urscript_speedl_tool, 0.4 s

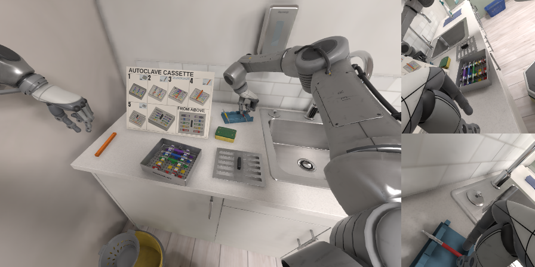R 239 444 689, -6 100 -1, 99 6 15, 3, tips 16 36 134, 17 64 136, 7 47 80, -11 44 71. L -396 317 390, 0 100 0, -100 0 -7, 7, tips 16 -34 134, 17 -67 135, 7 -47 80, -11 -43 71. Base. Head -18 41. Camera 490, 0 66 76, 100 0 0

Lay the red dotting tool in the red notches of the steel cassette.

speedl(in_tool([0.003, 0.001, 0.035, -0.01, 0.00, -0.01]), a=5) # right
rq_move(247) # right
set_thumb([0.000, 0.000, 0.000]) # right
set_index([0.000, 0.000, 0.000]) # right
set_middle([0.000, 0.000, 0.000]) # right
set_ring([0.000, 0.000, 0.000]) # right
speedl(in_tool([0.000, 0.000, 0.000, 0.00, 0.00, 0.00]), a=5) # left
rq_move(239) # left
set_thumb([0.000, 0.000, 0.000]) # left
set_index([0.000, 0.000, 0.000]) # left
set_middle([0.000, 0.000, 0.000]) # left
set_ring([0.000, 0.000, 0.000]) # left
set_base([0.000, 0.000, 0.000])
set_head([0.00, 0.00])
